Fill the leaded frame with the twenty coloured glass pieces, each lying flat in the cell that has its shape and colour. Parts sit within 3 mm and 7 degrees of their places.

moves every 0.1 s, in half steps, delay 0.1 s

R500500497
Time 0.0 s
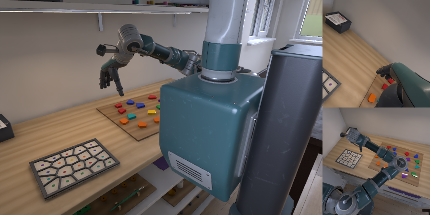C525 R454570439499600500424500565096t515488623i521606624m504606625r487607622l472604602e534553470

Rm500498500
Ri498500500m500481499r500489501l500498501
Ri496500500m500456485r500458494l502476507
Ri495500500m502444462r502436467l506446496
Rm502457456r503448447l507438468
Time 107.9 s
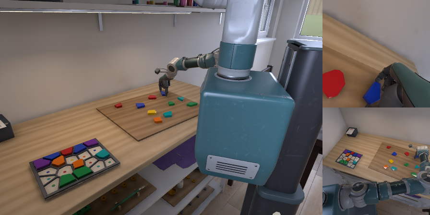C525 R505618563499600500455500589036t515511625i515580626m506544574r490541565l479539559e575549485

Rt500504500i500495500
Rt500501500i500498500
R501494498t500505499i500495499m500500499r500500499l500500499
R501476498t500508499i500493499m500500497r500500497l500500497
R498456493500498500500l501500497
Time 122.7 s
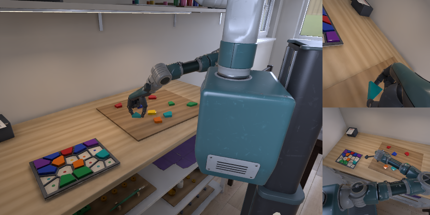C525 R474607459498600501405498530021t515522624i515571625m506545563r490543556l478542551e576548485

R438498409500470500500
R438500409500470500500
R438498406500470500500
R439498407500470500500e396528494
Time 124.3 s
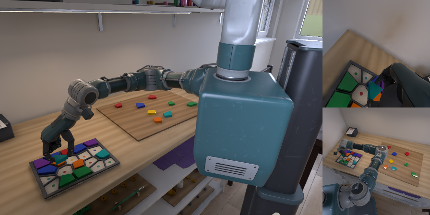C525 R420608383500600500418500443021t515522624i515571625m506545563r490543556l478542551e493566464

R470520454500484503500
R483518470500488500500
R495512488
hold
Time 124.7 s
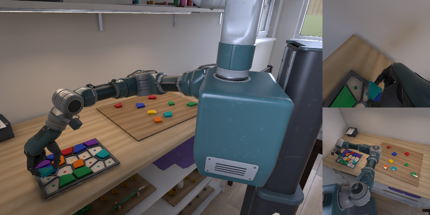C525 R414613374500600500425500434021t515522624i515571625m506545563r490543556l478542551e485569455

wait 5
R503500497
hold
hold
hold
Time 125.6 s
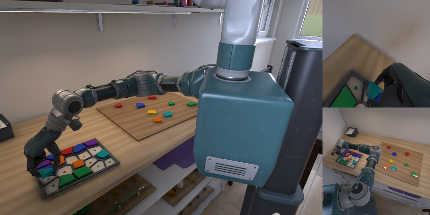C525 R415613374500600500425500434021t515522624i515571625m506545563r490543556l478542551e485569454

R501508498
R503516497
R503520497
R501518496t501507499i501494499
R501512498t500502500i500498500
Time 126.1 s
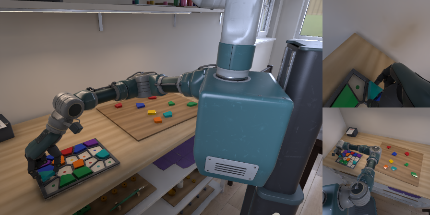C525 R415616374500600500425500434021t515522624i515571625m506545563r490543556l478542551e485571454

R501506498t500499500i500501500
Rt500499500i500501500
Rt500498500i500502500
Rt500498500i500502500
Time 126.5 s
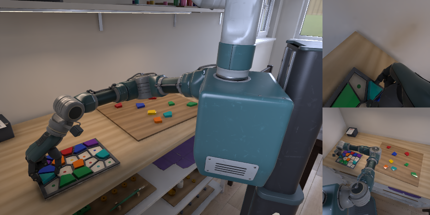C525 R415618374500600500425500434023t515520624i515572625m506545563r490543556l478542551e485572454

Rt500497500i500503500
Rt500498500i500503500
Ri500502500
R501496498
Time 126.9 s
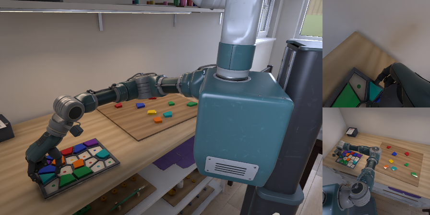C525 R415618374500600500425500434027t515518624i515575625m506545563r490543556l478542551e485572454

R501476498500502500500
R503456503t500498500i500502500m500499504r500498504l501498502e499476507
R515450528500508500500t500492500i500508500m500499506r500499503l500499503e514470527
R527456559502516501500t500490500i500510500m500500507r500498507l501498505e536472551
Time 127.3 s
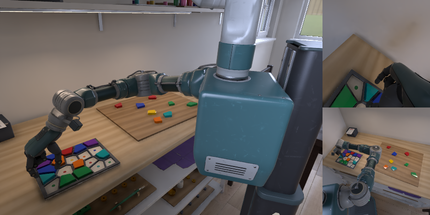C525 R415612375500600500424500435029t515517624i515577625m506544565r490542558l479541552e485569455

R538472586502520501500m500500506r500500504l500499504
R543484596500520500500m500500505r500500504
R546496598498520499500m500499504r500500502l500500502
R546500598501520498500r500500502
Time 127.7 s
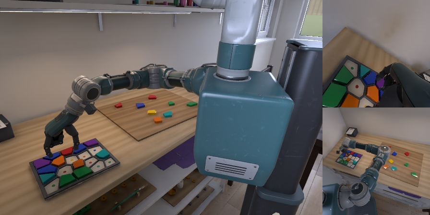C525 R423607394499600500416499446042t515508624i515586625m506544572r490541563l478540557e496565467

R544500600501520498500r500500502l500500502
R544498600501520498500r500500502
R544500600500522500500r500499501e589480546
R544498600500522500500r500499501e592480540
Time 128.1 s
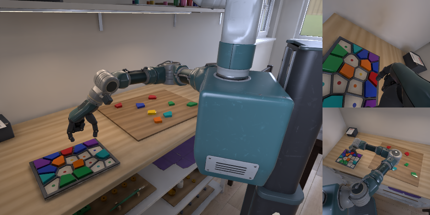C525 R432607416500600500408500460042t515507624i515586625m506543574r490541565l478540559e514564479

R544498600500520500500l501499501e591484532
R544500600501520498500e590486526
R546500598501520498500e591480522
R546498601501522498500
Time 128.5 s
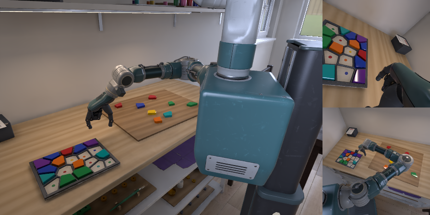C525 R442607437500600500403499475042t515507624i515586625m506543574r490540566l479539560e534560486

R546498601502522501500
R544500600502520501500
R546500598500520500500
R544498600501522498500
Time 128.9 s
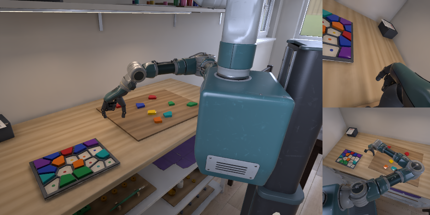C525 R451607459499600500401499490042t515507624i515586625m506543574r490540566l479539560e552556489

R544498600501522498500
R544498600500520500500
R546498601500520500500
R546500601502522501500
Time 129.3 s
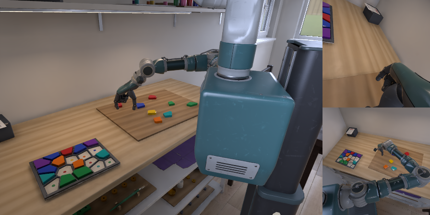C525 R460607481499600500400499505042t515507624i515586625m506543574r490540566l479539560e565552487

R546500598503522500500
R546498598501522498500
R546498601500520500500
R546498601500520500500
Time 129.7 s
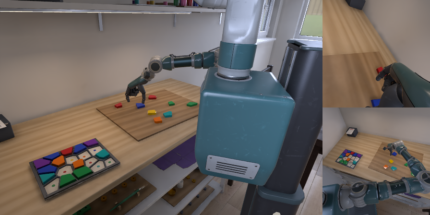C525 R470607503500600500402499521042t515507624i515586625m506543574r490540566l479539560e574548486

R544498600502522501500
R546500598502522501500e511502499
R546504598501522498500e503508500
R544506597501520498500
